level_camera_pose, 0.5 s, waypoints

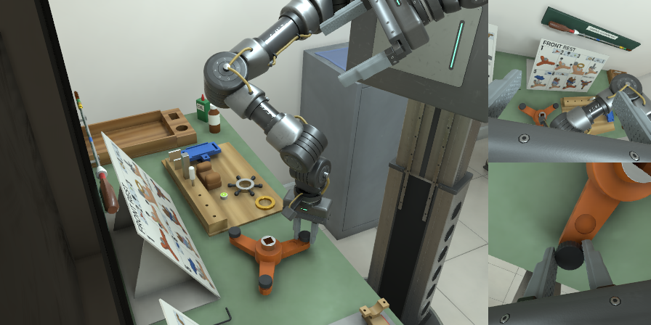R 138 799 847, 0 100 0, -91 0 42, 31. L 140 252 678, -82 56 10, -12 -34 93, 110. Base. Camera 843, -1 56 83, 100 2 0
R535700462500600500409500542031 L535563420418556510488466593110 B500500500

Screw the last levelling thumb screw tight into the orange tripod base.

R535700462500600499491501600020 B499500500
